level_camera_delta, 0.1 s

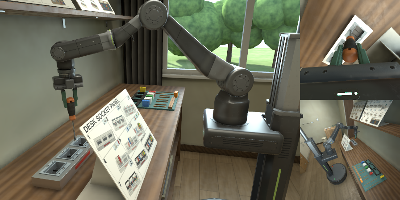R -339 319 898, 0 100 0, 86 0 50, 31. Base. Camera 541, 0 32 95, 100 0 0

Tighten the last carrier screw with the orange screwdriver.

R499502500500557500491 B500500500
